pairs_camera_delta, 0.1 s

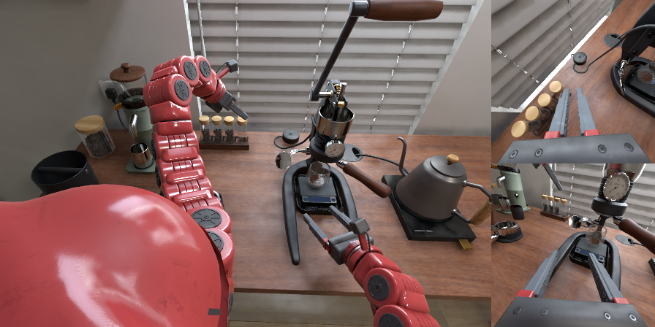R 183 126 652, -27 -38 89, 95 -25 19, 60. L -11 -152 825, 50 27 82, 63 53 -56, 13. Camera 637, 0 -73 -69

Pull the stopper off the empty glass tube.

R: position x=+0 y=+0 z=+0 | L: position x=-1 y=-12 z=+29 rotation rx=+0.0 ry=-0.4 rz=-0.3 grip=+33
